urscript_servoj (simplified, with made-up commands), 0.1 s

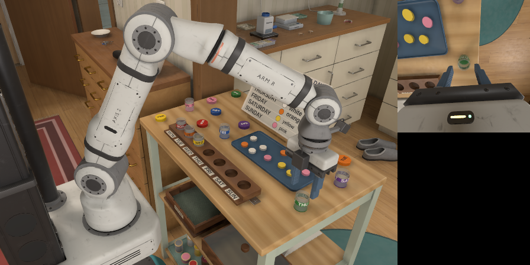R joints 41 20 98 0 62 -41, 450 -337 72, 0 0 -100, 0 -100 0, 51. Torso joints 319. Base. Camera -87 -713 627, 45 71 -54, 84 -54 -2
servoj([0.7101, 0.3487, 1.7181, -0.0040, 1.0756, -0.7124])
rq_move(136)
set_torso([0.319])
set_base([0.000, 0.000, 0.0000])

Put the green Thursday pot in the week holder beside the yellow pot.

servoj([0.7098, 0.3590, 1.7321, -0.0047, 1.0508, -0.7114])
set_base([0.000, 0.000, -0.0001])
